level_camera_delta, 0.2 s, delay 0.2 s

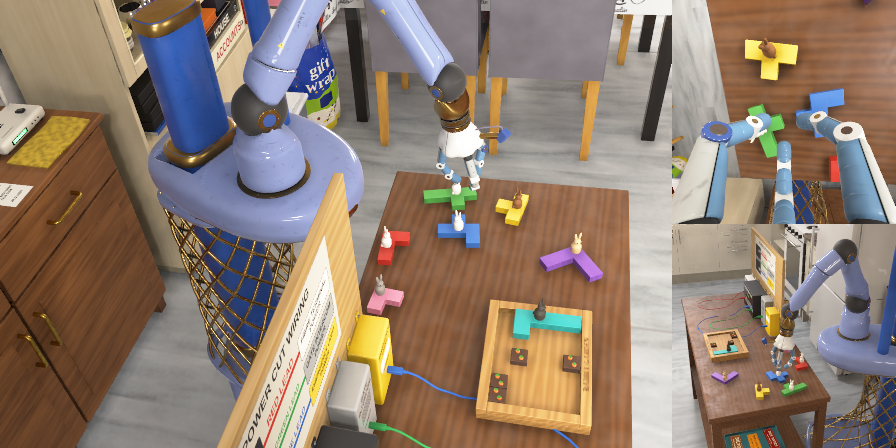R 170 1012 1211, 18 98 4, -73 16 -66, 34, tips 0 -25 147, 21 12 146, -22 13 147. Base. Camera 1122, -8 68 73, 99 11 0

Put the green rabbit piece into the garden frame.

R483517560510500538501t500500500i500500500m500500499
